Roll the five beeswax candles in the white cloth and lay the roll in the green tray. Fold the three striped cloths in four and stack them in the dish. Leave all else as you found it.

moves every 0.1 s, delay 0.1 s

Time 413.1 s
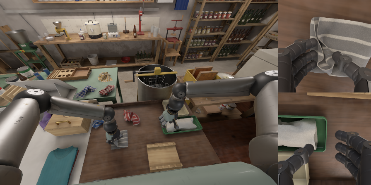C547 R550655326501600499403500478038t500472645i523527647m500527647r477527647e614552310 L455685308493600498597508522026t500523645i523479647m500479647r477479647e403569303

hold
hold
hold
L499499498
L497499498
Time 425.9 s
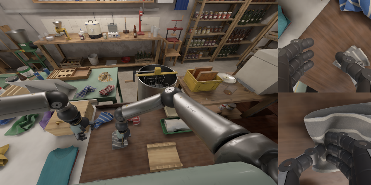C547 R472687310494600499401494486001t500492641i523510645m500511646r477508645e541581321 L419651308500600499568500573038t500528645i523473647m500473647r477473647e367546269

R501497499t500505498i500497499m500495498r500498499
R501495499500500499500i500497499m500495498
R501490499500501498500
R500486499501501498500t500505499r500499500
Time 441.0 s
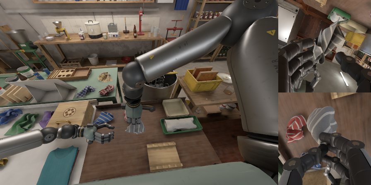C547 R495615311500600500494500400000t500497642i523500644m500511648r477499644e563510318 L460641305597522510482539590039t500529645i523473647m500472647r477472647e360569247

L514495498488496496500t500501500e502503506
L515494498488497496500
L515494499489497497500
L515496499491498497500
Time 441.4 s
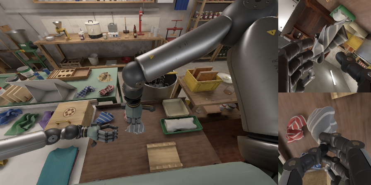C547 R495615311500600500494500400000t500497642i523500644m500511648r477499644e563510318 L466639305598519511480555581040t500529645i523473647m500472647r477472647e361571248

L515497499494499498500
L515498500497499499500
L515499501
L515499501
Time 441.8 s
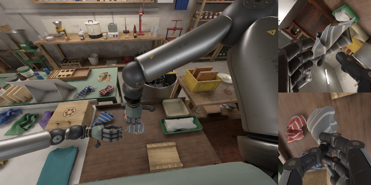C547 R495615311500600500494500400000t500497642i523500644m500511648r477499644e562510318 L473638306598517512480561577040t500529645i523473647m500472647r477472647e362573251

L515499500
L515499500
L515499500
L513500500
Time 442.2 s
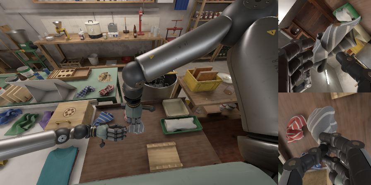C547 R495615311500600500494500400000t500497642i523500644m500511648r477499644e562510318 L479638306598517512480561577040t500529645i523473647m500472647r477472647e364576255

L512500500
L509499500
L507499500
hold
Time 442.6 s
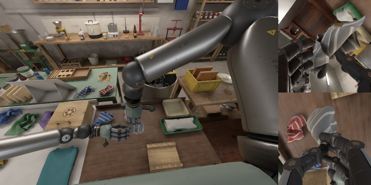C547 R495615311500600500494500400000t500497642i523500644m500511648r477499644e562510318 L483638307598517512480560577040t500529645i523473647m500472647r477472647e365577257

hold
hold
Lt500497500i500504500m500504500r500504500
Lt500496500i500505500m500505500r500505500
Lt500496500i500505500m500505500r500505500
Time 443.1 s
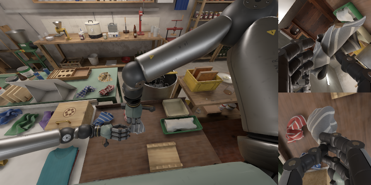C547 R495615311500600500494500400000t500497642i523500644m500511648r477499644e562510318 L483638307598517512480560577036t500528645i523475647m500474647r477474647e365577257

Lt500496500i500505500m500505500r500505500
Lt500496500i500505500m500505500r500505500
Lt500496500i500505500m500505500r500505500
Lt500496500i500505500m500505500r500505500
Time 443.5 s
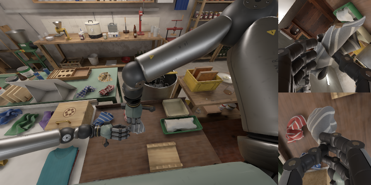C547 R495615311500600500494500400000t500497642i523500644m500511648r477499644e562510318 L483638307598517512480560577026t500524645i523480647m500480647r477480647e365577257

Lt500496500i500505500m500505500r500505500
Lt500496500i500505500m500505500r500505500
Lt500496501i500505500m500505500r500505500
Lt500496501i500506500m500505500r500505500
